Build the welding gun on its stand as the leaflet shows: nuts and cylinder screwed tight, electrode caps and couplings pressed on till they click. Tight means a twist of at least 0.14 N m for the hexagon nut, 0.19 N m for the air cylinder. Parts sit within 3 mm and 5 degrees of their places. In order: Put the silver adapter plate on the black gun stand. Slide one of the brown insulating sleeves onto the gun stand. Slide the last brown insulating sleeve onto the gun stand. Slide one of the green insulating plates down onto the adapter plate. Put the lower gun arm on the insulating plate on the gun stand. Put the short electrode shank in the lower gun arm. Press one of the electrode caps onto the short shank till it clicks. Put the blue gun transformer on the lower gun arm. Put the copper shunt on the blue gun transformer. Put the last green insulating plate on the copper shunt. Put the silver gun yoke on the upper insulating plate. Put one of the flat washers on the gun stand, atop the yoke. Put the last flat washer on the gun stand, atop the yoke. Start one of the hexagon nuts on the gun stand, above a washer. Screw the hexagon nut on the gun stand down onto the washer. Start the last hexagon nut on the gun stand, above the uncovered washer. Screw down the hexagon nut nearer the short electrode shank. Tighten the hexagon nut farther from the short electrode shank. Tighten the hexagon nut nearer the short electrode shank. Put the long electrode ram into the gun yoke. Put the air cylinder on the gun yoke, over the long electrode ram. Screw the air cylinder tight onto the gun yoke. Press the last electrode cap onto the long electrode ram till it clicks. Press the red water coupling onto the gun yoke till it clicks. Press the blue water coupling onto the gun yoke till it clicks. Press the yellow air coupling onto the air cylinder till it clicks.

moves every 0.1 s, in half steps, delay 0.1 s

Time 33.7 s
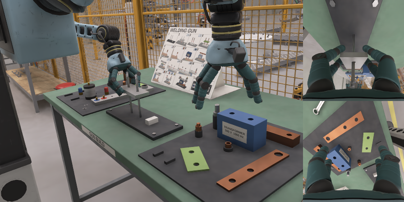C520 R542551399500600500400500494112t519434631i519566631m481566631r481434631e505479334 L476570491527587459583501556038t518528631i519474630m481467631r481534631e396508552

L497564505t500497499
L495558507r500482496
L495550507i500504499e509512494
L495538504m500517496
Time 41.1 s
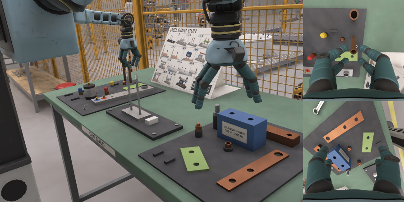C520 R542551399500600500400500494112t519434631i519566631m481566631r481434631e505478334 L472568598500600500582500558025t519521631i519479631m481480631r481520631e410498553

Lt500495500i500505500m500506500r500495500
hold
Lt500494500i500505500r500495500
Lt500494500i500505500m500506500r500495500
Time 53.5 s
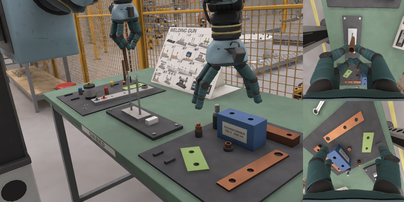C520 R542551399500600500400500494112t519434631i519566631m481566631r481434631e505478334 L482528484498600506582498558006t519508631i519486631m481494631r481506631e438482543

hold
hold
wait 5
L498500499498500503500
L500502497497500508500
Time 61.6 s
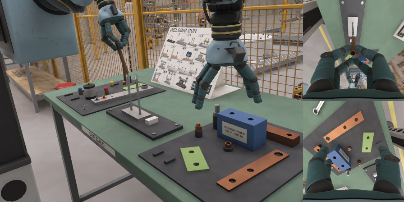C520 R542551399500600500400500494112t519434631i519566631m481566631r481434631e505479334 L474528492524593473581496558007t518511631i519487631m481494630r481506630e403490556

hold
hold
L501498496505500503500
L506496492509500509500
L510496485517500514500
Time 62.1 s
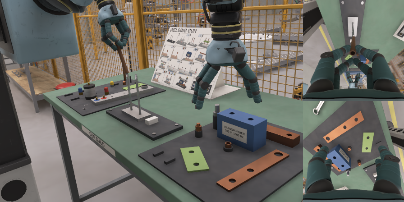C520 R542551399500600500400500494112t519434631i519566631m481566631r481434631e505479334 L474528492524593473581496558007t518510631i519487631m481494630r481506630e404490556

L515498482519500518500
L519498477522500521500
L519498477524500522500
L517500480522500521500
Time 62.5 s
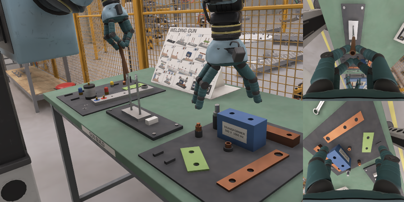C520 R542551399500600500400500494112t519434631i519566631m481566631r481434631e505479334 L477528489514597482582498558007t518510631i519487631m481494630r481506630e417488553

L514500483519500518500
L509502487516500516500
L505502489512500511500
L502502494
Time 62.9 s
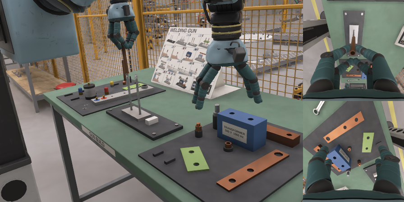C520 R542551399500600500400500494112t519434631i519566631m481566631r481434631e505478334 L480528486502600494582501558007t518510631i519487631m481494630r481506630e430485548

L500504497
L497506500
L497508500
L497506500
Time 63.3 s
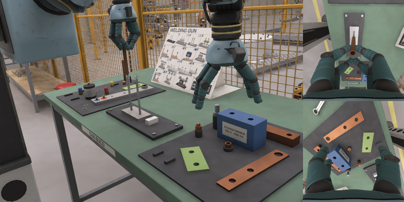C520 R542551399500600500400500494112t519434631i519566631m481566631r481434631e505478334 L480529486500600497582502558007t518510631i519487631m481494630r481506630e433485547

Li499515494
Li499515494
Li499515494
Li499515494
Li499515494
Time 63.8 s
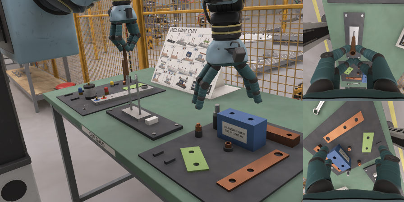C520 R542551399500600500400500494112t519434631i519566631m481566631r481434631e505478334 L480530486500600497582502558007t518510631i519487631m481494630r481506630e433485547

Li498515494
Li498515494
Li498515494
Li498515494
Li498515494
L497510500i498515494
L497530500i498515494
L497550500t501492497i498515494
L494562501i498515494
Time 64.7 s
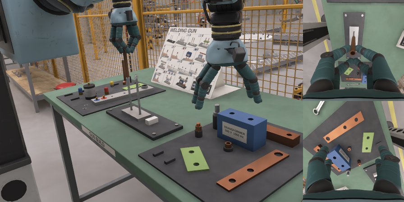C520 R542551399500600500400500494112t519434631i519566631m481566631r481434631e505478334 L481533486500600497582502558007t518510631i519487631m481494630r481506630e433486547

L496568502i498515494
L497572500i498515494
L497572500i498515494
L496572499i498515494e497526498
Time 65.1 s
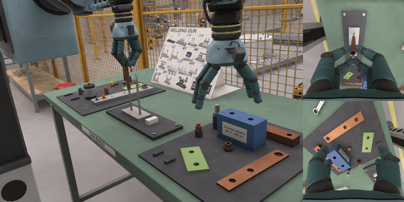C520 R542551399500600500400500494112t519434631i519566631m481566631r481434631e505478334 L481544486500600497582502558007t519511631i519488631m481494630r481506630e432491547

L496572499i498515494
L496572502i498515494
L496566502i498515494
L497552500i498515494
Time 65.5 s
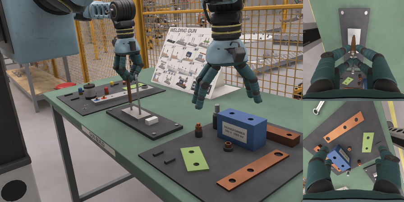C520 R542551399500600500400500494112t519434631i519566631m481566631r481434631e505478334 L480557486500600497582502558007t519511631i519488631m481494630r481506630e432496546

L497536500i498515494
L497522500i498515494
L497514500t499491497i498515494
Li498515493
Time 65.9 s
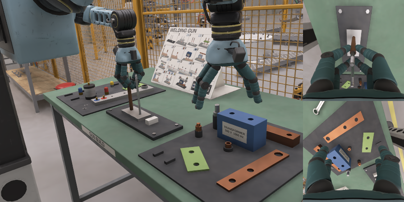C520 R542551399500600500400500494112t519434631i519566631m481566631r481434631e505478334 L480563486500600497582502558007t519511631i519488631m481494630r481506630e431499546

Li498515493
Li498515494
Li498514494
Li498514494
Lt500493497i499512495m500508496r500492496
Lt500497499i499505498m500503498r500497498
Lt500501500i500499500m500499500r500501500
Lt500503500i500497500m500497500r500503500
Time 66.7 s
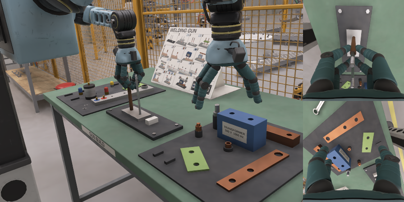C520 R542551399500600500400500494112t519434631i519566631m481566631r481434631e505479334 L480563486500600497582501558008t519511631i519487631m481494630r481506630e432500545

Lt500505500i500495500m500495500r500505500
Lt500511499i500490499m500488500r500512500
Lt500508500i500493500r500512501
Lt500504500i500497500m500491501
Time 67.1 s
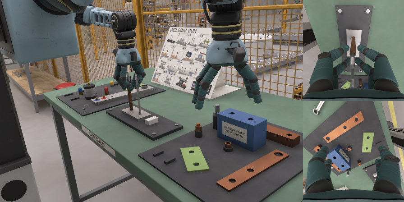C520 R542551399500600500400500494112t519434631i519566631m481566631r481434631e505479334 L480564486500600497582502558018t519516631i519483631m481489630r481511630e431500545

L497498500
L497490500
L497478500
L497454500m500499500
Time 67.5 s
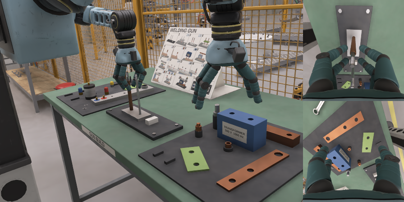C520 R542551399500600500400500494112t519434631i519566631m481566631r481434631e505478334 L480563486500600497582502558025t519520631i519479631m481480631r481520631e431500546

L497432500
L497418500
L497418500
L497442500
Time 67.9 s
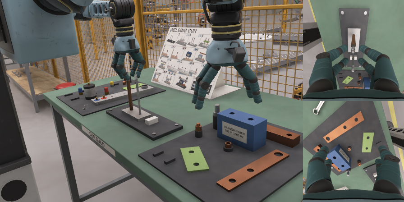C520 R542551399500600500400500494112t519434631i519566631m481566631r481434631e505478334 L480552486501600497582501558025t519520631i519479631m481480631r481520631e432496546

L497468500
hold
hold
hold
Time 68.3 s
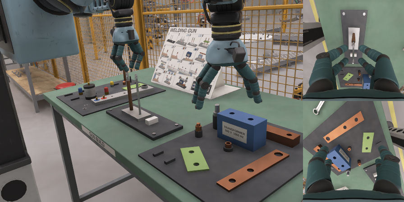C520 R542551399500600500400500494112t519434631i519566631m481566631r481434631e505479334 L480546486500600497582502558025t519520631i519479631m481479631r481520631e432492547

L494482513
L491468530500502500500
L485472573500504500500
L481490614502506501500
L477506643502508501500
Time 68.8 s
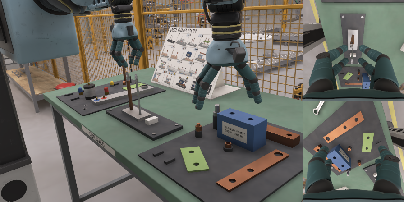C520 R542551399500600500400500494112t519434631i519566631m481566631r481434631e505478334 L480543490500600497582502557025t519520631i519479631m481479631r481520631e428491549

L475512654503510500500
L474514655503510500500
L474514655503510500500e406488515
L472514657503510500500
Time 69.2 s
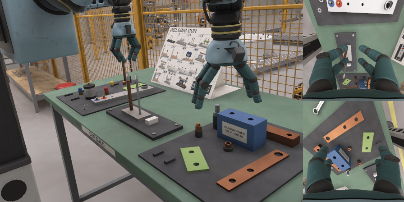C520 R542551399500600500400500494112t519434631i519566631m481566631r481434631e505478334 L476544515500600497585502552025t519520631i519479631m481479631r481520631e410490555

L472514657503510500500
L474514658503510500500
L474516658503510500500
L474516658503508500500
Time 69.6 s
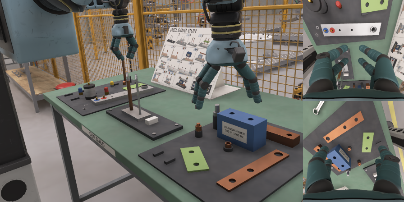C520 R542551399500600500400500494112t519434631i519566631m481566631r481434631e505478334 L472546541500600498588501547025t519520631i519479631m481479631r481520631e397488556

L472516657504508501500
L472514657506510499500
L474514655506510499500
L475514656504510498500
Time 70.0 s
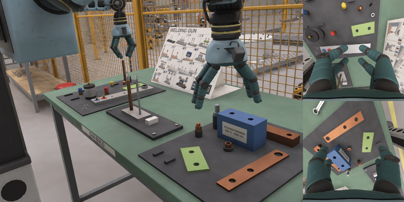C520 R542551399500600500400500494112t519434631i519566631m481566631r481434631e505478334 L468549568500600498590501543025t519520631i519479631m481479631r481520631e393489556

L475514656503510500500
L474516655504510501500
L476520645504508501500
L481530609506506499500
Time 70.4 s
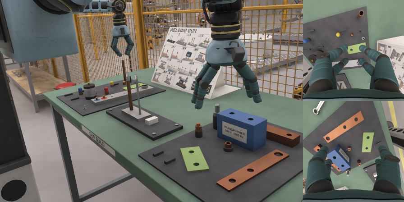C520 R542551399500600500400500494112t519434631i519566631m481566631r481434631e505478334 L464552595500600498593501537025t519520631i519479631m481479631r481520631e399490556

L488540565
L494532530
L496518509
hold
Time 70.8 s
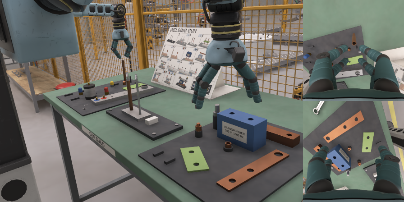C520 R542551399500600500400500494112t519434631i519566631m481566631r481434631e505478334 L462557609500600499594500535025t519520631i519479631m481479631r481520631e408492555

hold
L498500499
hold
hold
hold
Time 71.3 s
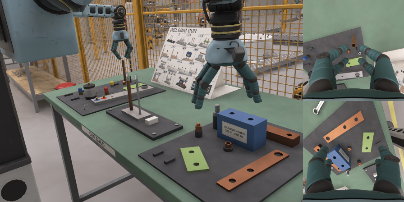C520 R542551399500600500400500494112t519434631i519566631m481566631r481434631e505478334 L462558610500600500594500535025t519520631i519479631m481479631r481520631e409493555

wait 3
L500522497
L501544496499502502500
L501552496
L501542496
L498528499
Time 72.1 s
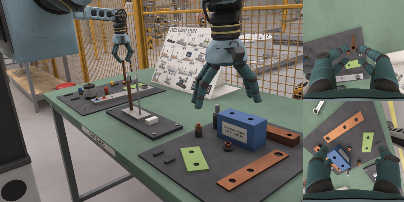C520 R542551399500600500400500494112t519434631i519566631m481566631r481434631e505478334 L462564609500600500594501534025t519520631i519479631m481479631r481520631e411495554

L498516499
L497508498
hold
hold
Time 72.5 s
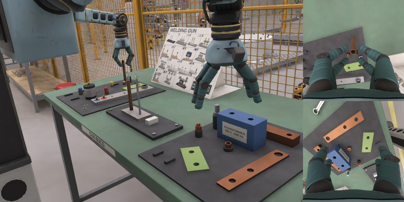C520 R542551399500600500400500494112t519434631i519566631m481566631r481434631e505478334 L462568609499600500594501534025t519520631i519479631m481479631r481520631e412497553

Lt500495500i500505500m500505500r500494500
hold
Lt500495500i500505500m500505500
Lt500495500i500505500m500505500r500494500
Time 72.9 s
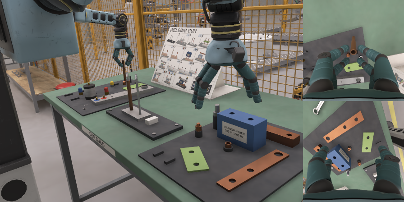C520 R542551399500600500400500494112t519434631i519566631m481566631r481434631e505478334 L462568609499600500594501534017t519516631i519483631m481483631r481516631e412497553

Lt500495500i500505500m500505500r500494500
Lt500495500i500505500m500505500
Lt500497500i500503500m500505500r500494500
Lt500501500i500500499m500505500r500494500
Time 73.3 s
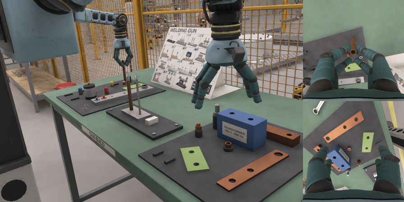C520 R542551399500600500400500494112t519434631i519566631m481566631r481434631e505478334 L462568609499600500594501534009t519512631i519486632m481488631r481510631e412497553

Lm500505500
Lm500505500
Lt500495498i500506498m500503498r500496498
Lt500492497i500511496m500508495r500491495
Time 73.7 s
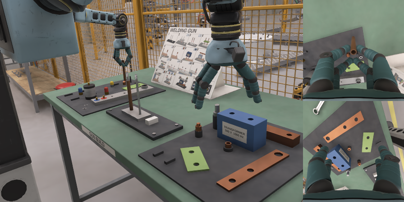C520 R542551399500600500400500494112t519434631i519566631m481566631r481434631e505478334 L462568609499600500594501534011t519513631i519486631m481492632r481506632e412497553

Lt500489496i500515494m500512493r500487493
hold
Lt500491497
Lt500492497m500511495
hold
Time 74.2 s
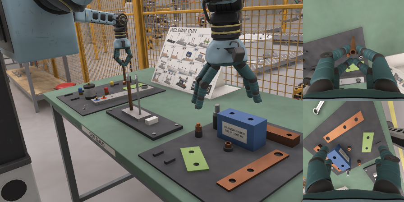C520 R542551399500600500400500494112t519434631i519566631m481566631r481434631e505478334 L462568609499600500594501534007t519511631i519488631m481493630r481504630e412497553

hold
hold
L498498496
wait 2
L500498497
hold
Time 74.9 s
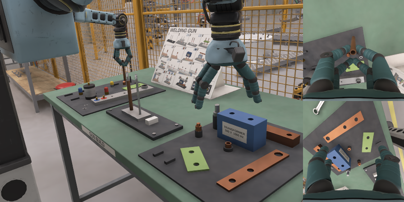C520 R542551399500600500400500494112t519434631i519566631m481566631r481434631e505478334 L462568609499600500594501534007t519511631i519488631m481493630r481504630e412497554

hold
L498490499
L497476498
L497440498
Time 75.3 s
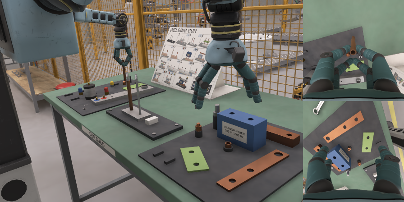C520 R542551399500600500400500494112t519434631i519566631m481566631r481434631e505478334 L462567609499600500594501534007t519511631i519488631m481493630r481504630e412496554

L498404496
L500372493
L500360483e474440509
L506372457500498500500e465448507
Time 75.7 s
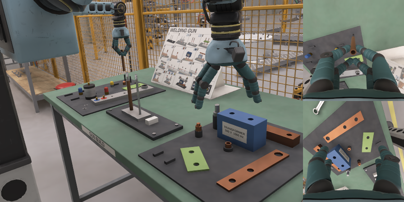C520 R542551399500600500400500494112t519434631i519566631m481566631r481434631e505478334 L462551609500600500594500534007t519511631i519488631m481493630r481504630e408491555

L511396425500496500500
L518430388497494500500
L525456361497492500500
L528472343497490500500
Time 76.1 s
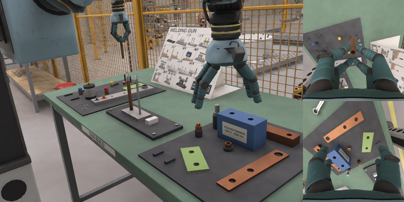C520 R542551399500600500400500494112t519434631i519566631m481566631r481434631e505479334 L465535596500600501593500536007t519511631i519488631m481493630r481504630e400484556

L531478335497490500500
L530480333497490500500
L530482333494492501500
L530482333494492501500
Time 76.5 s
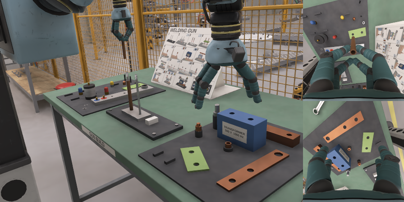C520 R542551399500600500400500494112t519434631i519566631m481566631r481434631e505479334 L470531569500600502591499541007t519511631i519488631m481493630r481504630e395483556

L530482333496490502500e537488499
L530482333497490500500e554488499
L530482333497490500500e566490497
L530482333497492500500e582490492
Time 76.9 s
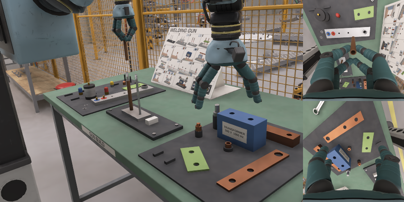C520 R542551399500600500400500494112t519434631i519566631m481566631r481434631e505479334 L476528541500600501589500546007t519511631i519488631m481493630r481504630e400482556

L530482333497492500500
L529482334497492500500
L530482333496490499500
L530482333496490499500
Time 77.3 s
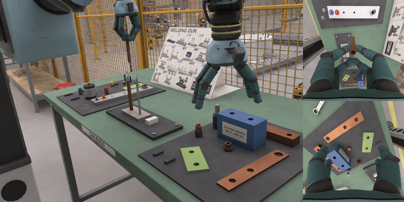C520 R542551399500600500400500494112t519434631i519566631m481566631r481434631e505478334 L481525513500600501586500551007t519511631i519488631m481493630r481504630e415480554

L528480332497490500500
L529482334497492500500
L526486342497492500500
L519506379497494498500
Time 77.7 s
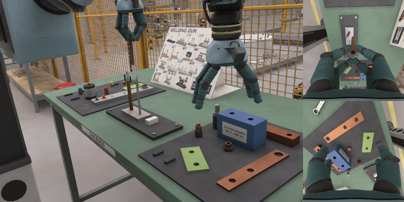C520 R542551399500600500400500494112t519434631i519566631m481566631r481434631e505478334 L487522486499600501583500555007t519511631i519488631m481493630r481504630e436477545

L510526424497496498500
L503528465
hold
hold
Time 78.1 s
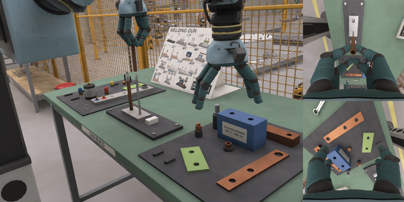C520 R542551399500600500400500494112t519434631i519566631m481566631r481434631e505478334 L489525473500600500582501557007t519511631i519488631m481493630r481504630e446477536

L497500498
hold
hold
hold
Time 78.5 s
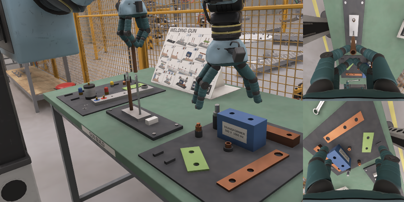C520 R542551399500600500400500494112t519434631i519566631m481566631r481434631e505478334 L489525473500600499582501557007t519511631i519488631m481493630r481504630e447478536

hold
hold
hold
hold
L496502502501500498500
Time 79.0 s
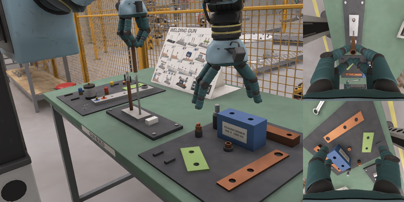C520 R542551399500600500400500494112t519434631i519566631m481566631r481434631e505478334 L489525473500600499582501557007t519511631i519488631m481493630r481504630e447478536

L495506504
hold
hold
hold
